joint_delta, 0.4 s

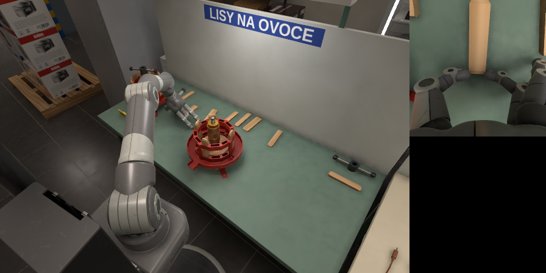R joints -35 70 -6 50 -21 58 123, 748 381 12, 24 -5 -97, -21 -98 0, 28, tips 0 -28 158, 30 116 164, 0 23 161, -30 118 162. Torso joints 726. Base. Camera -100 -361 926, 59 41 -70, 51 -86 -7

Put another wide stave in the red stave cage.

R520465532560523530456485t500503499i500491506m500496498r500490507 B500500500
